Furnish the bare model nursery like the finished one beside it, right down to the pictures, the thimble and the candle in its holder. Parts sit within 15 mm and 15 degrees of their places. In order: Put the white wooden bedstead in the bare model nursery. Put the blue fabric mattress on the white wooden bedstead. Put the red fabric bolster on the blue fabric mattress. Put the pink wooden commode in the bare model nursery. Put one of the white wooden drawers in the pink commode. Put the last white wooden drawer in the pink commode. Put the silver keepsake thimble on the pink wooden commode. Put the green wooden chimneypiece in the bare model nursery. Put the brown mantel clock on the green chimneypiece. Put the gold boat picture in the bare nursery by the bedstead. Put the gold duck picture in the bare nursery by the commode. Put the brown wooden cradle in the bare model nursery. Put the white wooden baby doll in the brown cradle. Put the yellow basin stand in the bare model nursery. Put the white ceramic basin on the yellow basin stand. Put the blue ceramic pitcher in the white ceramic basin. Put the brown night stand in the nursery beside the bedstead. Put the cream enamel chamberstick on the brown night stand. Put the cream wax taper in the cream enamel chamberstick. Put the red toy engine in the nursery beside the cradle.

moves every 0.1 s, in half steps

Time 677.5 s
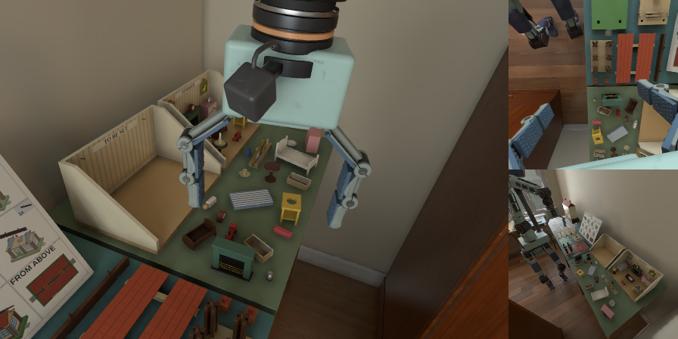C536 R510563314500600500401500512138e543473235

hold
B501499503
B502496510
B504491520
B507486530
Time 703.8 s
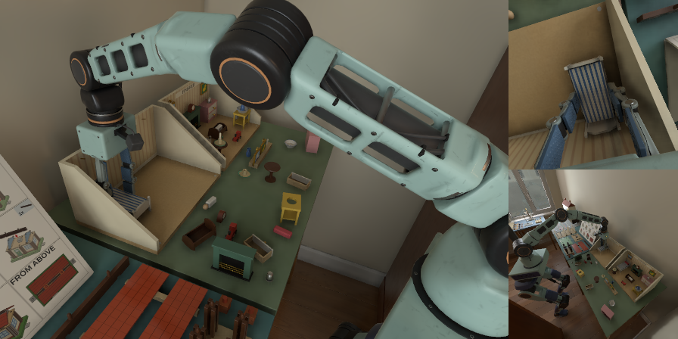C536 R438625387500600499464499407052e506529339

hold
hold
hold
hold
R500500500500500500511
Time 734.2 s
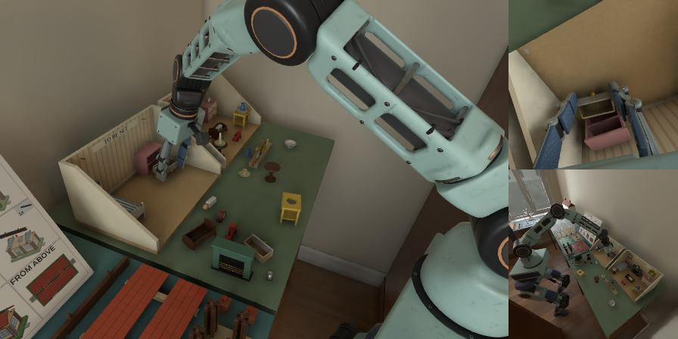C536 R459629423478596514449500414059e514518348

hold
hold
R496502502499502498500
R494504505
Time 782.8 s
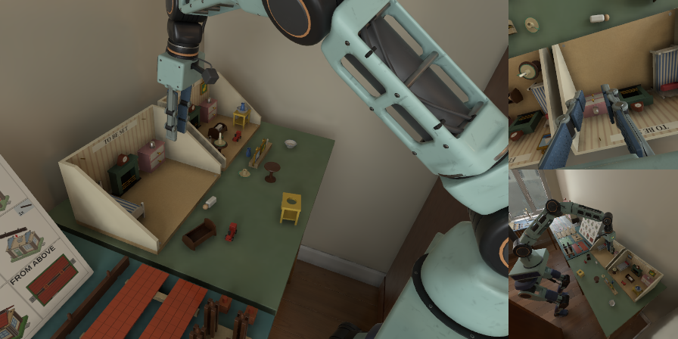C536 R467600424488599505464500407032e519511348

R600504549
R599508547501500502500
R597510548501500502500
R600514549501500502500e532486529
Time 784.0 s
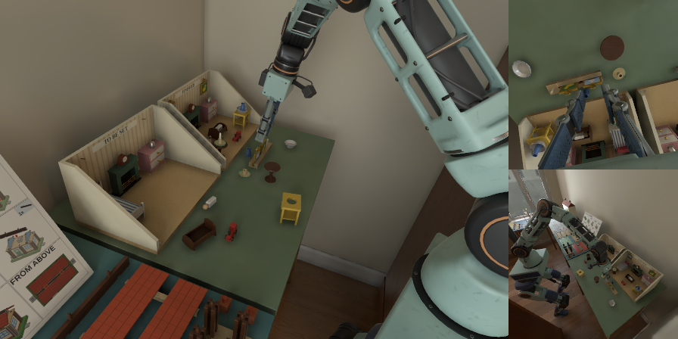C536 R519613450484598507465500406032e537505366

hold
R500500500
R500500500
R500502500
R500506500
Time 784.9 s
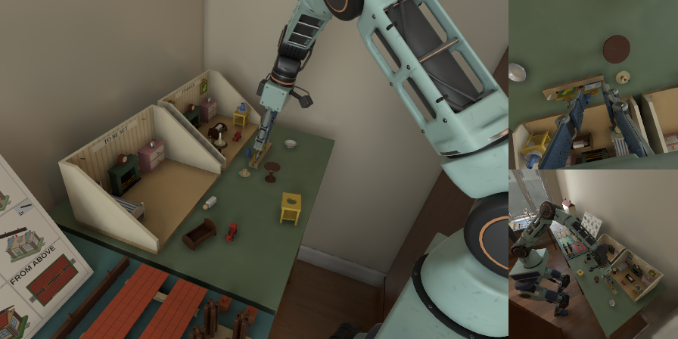C536 R518620450484599507465501406032e536508368

R498532501
R497524499500498500500
R497516499
R499506503500500500500
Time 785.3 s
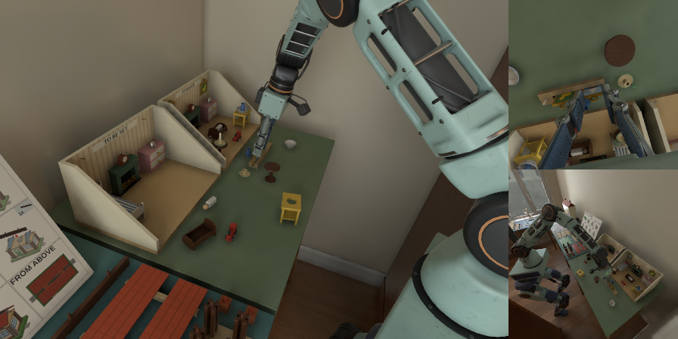C536 R518624450484598507466501406032e535510370

hold
hold
R500502500500500500490
R502502499500500500490
R500502500500500500490
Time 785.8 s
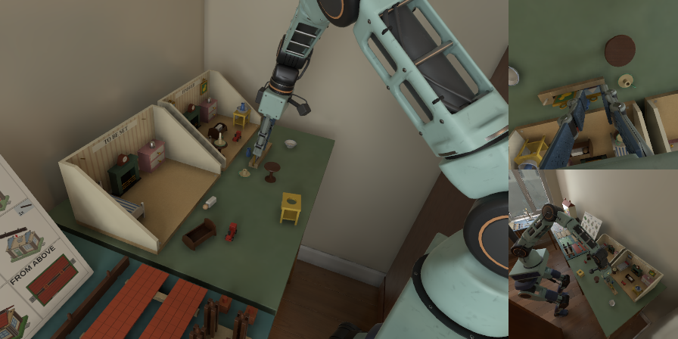C536 R518624450484598507465501406022e535510370

R500502500500500500490
R500502500500500500490
R501502502500500500492
R500500500
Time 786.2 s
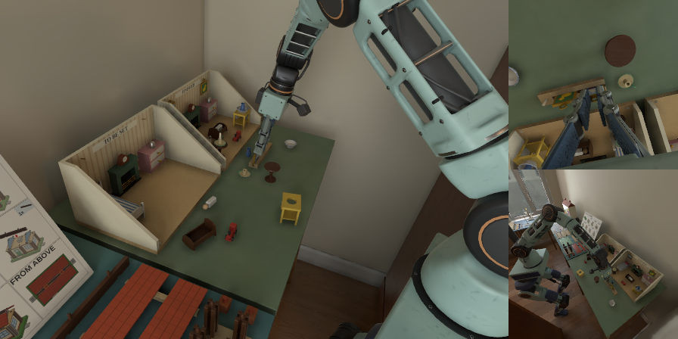C536 R518625450484598507466501406013e535511370

R500500500
hold
hold
R500488500
R499474498
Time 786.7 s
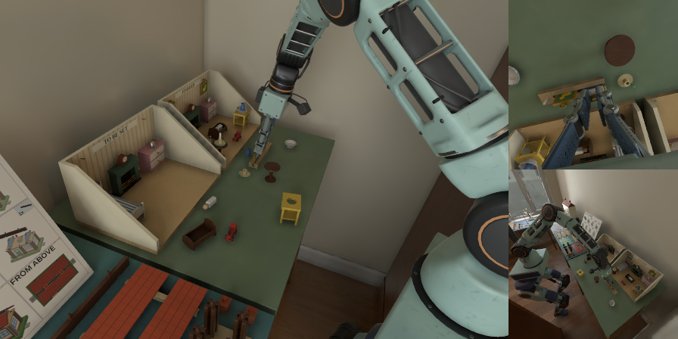C536 R518623450484598507465501406013e535510370

R489458492
R475450481
R456450461e484474454
R442452446
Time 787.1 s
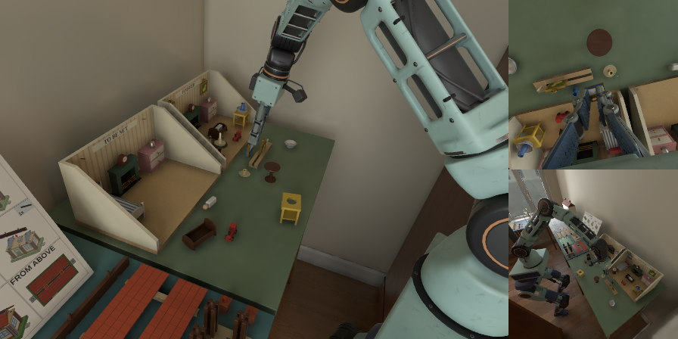C536 R513614446483598507465500406013e535505363

R431454438
R430460436
R429466433
R426470432e481486445
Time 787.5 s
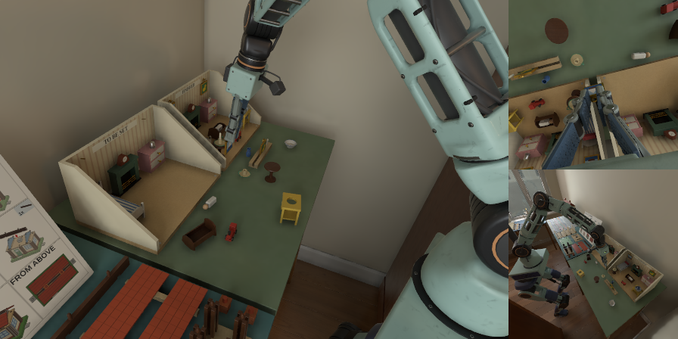C536 R497605431484598507465501406013e532499350

R426474432
R424476433500502500500
R424478433
R424480433
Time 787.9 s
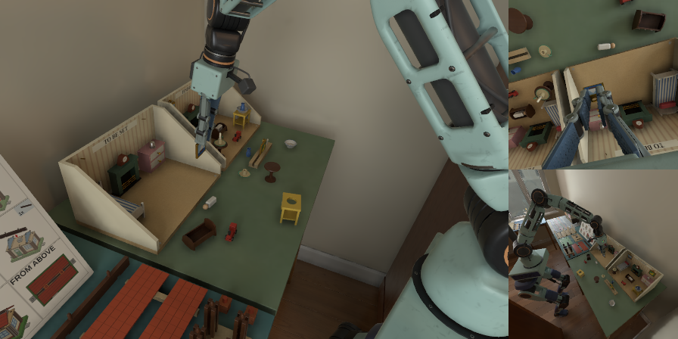C536 R479599415484598507464501407013e528497339

R422484434e480506461
R419486435498500501500e476512461
R418490438
R416492439
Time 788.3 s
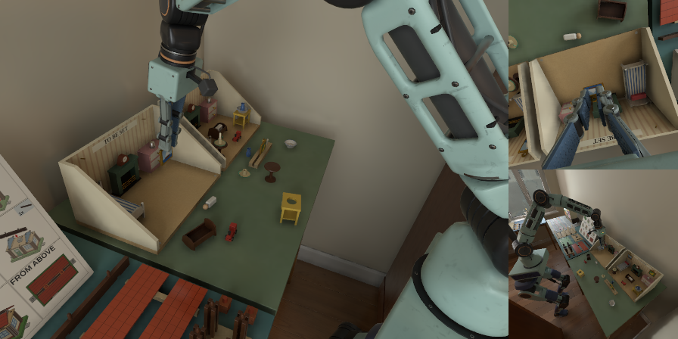C536 R463596402484598507464501407013e523499330

R415496442
R414500444
R410504449
R413508456e462548490
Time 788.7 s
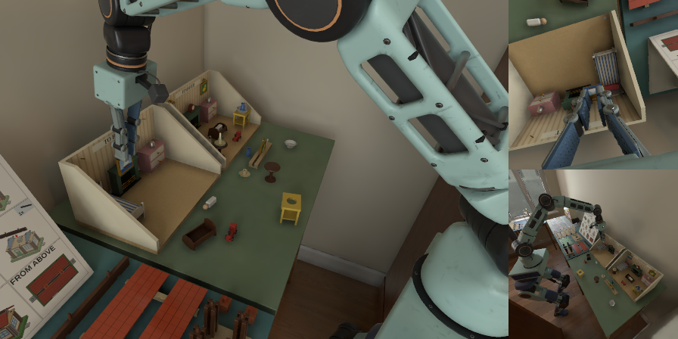C536 R444596390484599507464501407013e517505326

R421510468
R437512480
R457510495
R474508502
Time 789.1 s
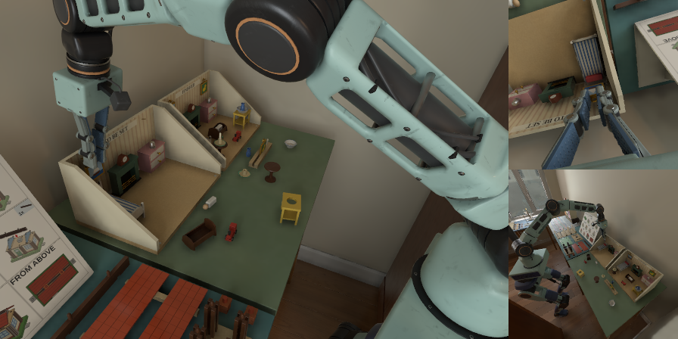C536 R430598385484599507464501407013e510515327

R487504502
hold
hold
hold
hold
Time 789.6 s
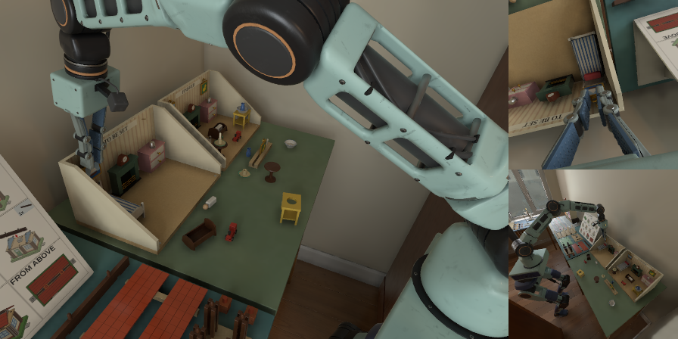C536 R429598385484598506465500407013e509517328

R496500502500502500500
R491500504
R487502506
R486504507
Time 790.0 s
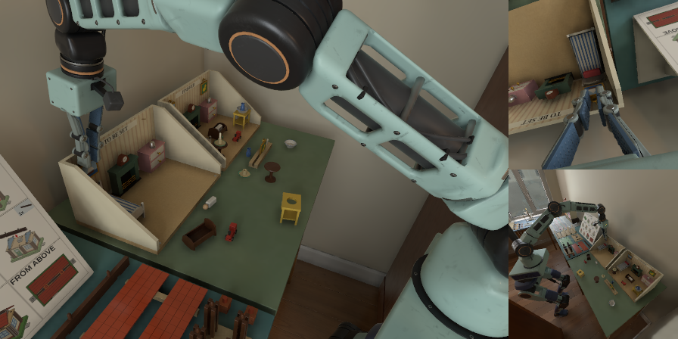C536 R427599386484598507464500407013e508518329

R489506505501500502500
R492508502
hold
hold
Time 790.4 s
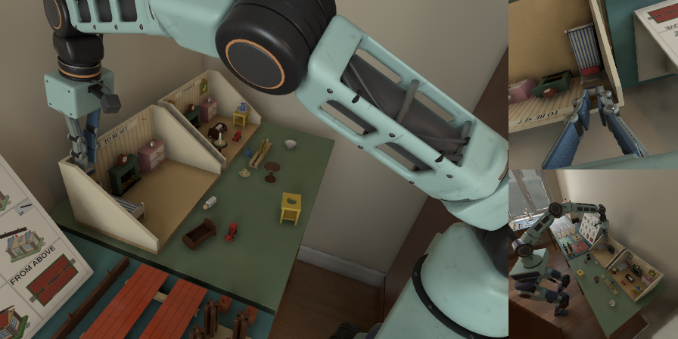C536 R425600386483598507464500407013e508520330

hold
R502500499500500500510
R500500500500500500507
hold
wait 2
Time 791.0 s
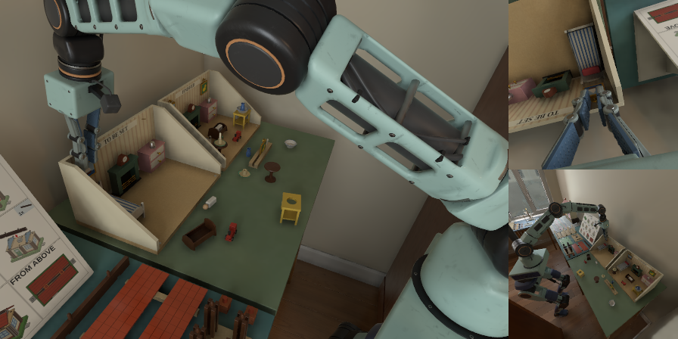C536 R425600386483598507464500407013e508520330

hold
hold
hold
R500498500
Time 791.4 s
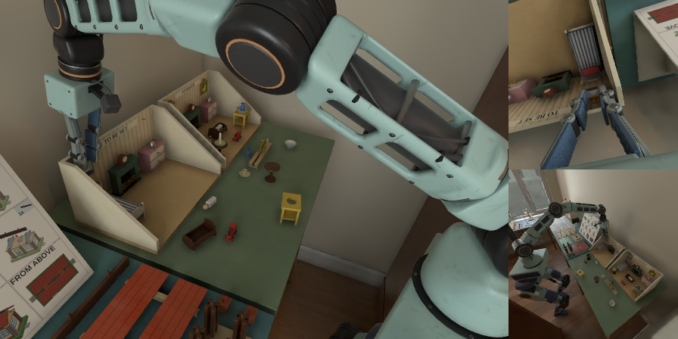C536 R425600386483598507464500407020e508520330

R502488499
R504474500
R513460507
R524454517
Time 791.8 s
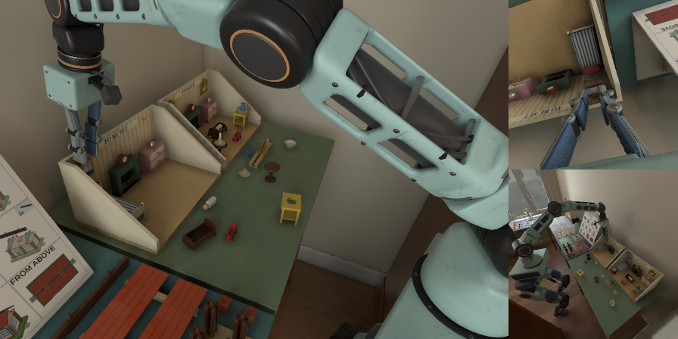C536 R426595387483598507464500407020e509518330

R546462533
R564474548
R579484559e530458507
R585492563501500502500e531460509
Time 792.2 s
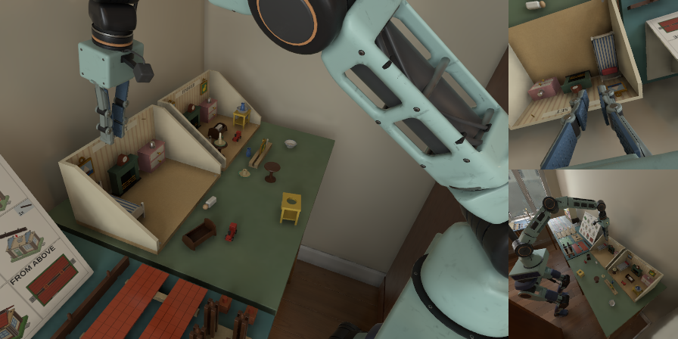C536 R437589395483598507464500407020e515509332

R586498565e534464514
R587502566501500502500e531470522
R587506566
R588508564
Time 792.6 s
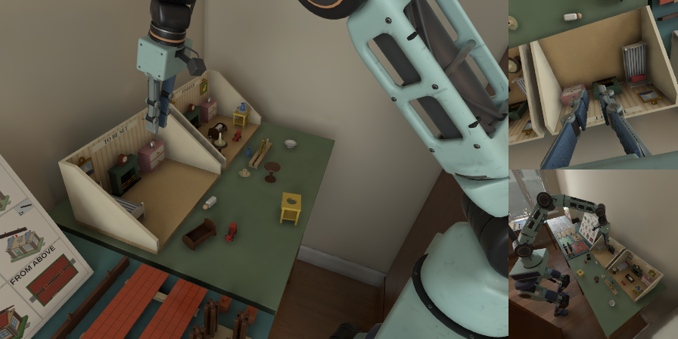C536 R459589411481598507464500407020e523501336

R585510563501498502500
R584514565
R587516566501500502500e521494534
R584516565501500502512
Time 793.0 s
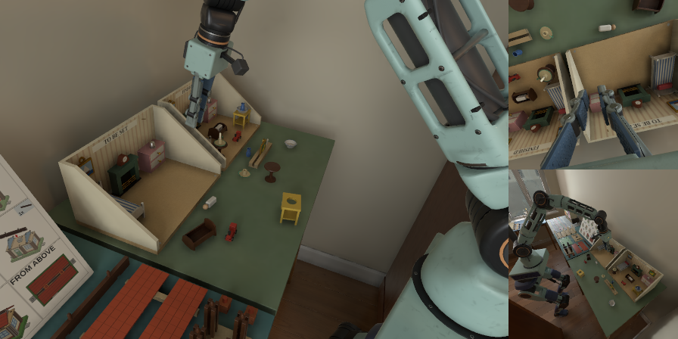C536 R475591423479598507465500406020e529498344

R586520565
R583522564503500501500
R583526564
R583524564501500502500
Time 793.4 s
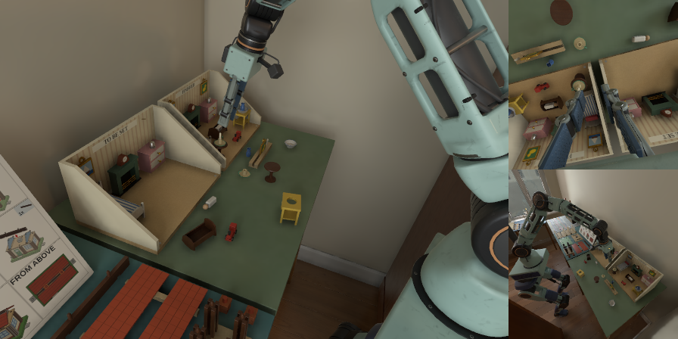C536 R494596437478597509465500406032e534499354

R581528565e519518551
R584532565e517522552
R578536562503500501500e520524555
R574540559e525528555
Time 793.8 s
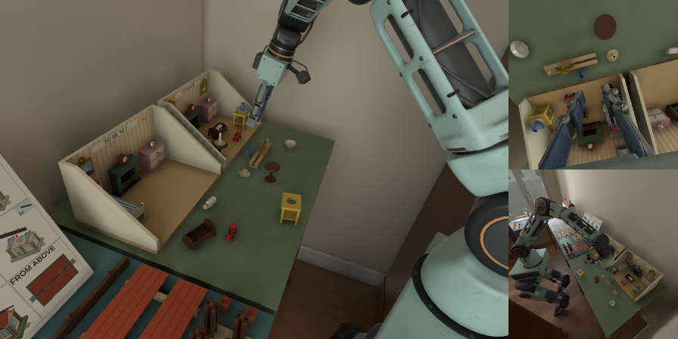C536 R514603453477597509465500406032e539503366

R561540550501500502500e522530549
R547540541e516528541
R528532524
R512524510
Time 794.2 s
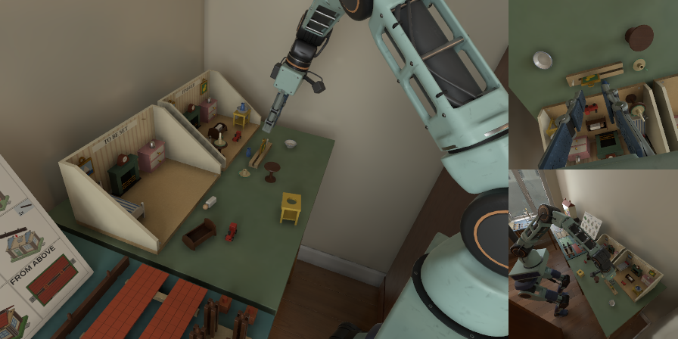C536 R524612462476597509465500406032e543509375

R504512503
hold
hold
hold
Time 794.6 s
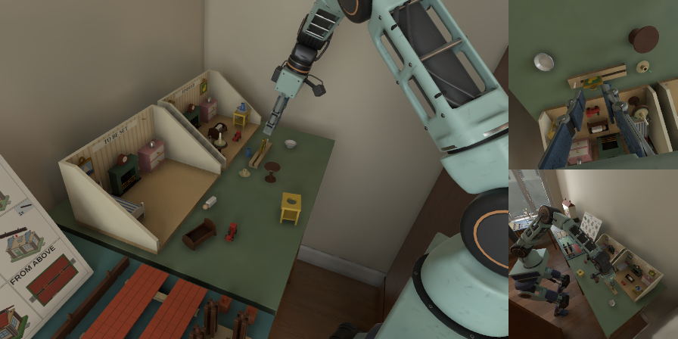C536 R525613463476597509465500406032e543510376

R498506501
R496516502
R495530503
R495538503
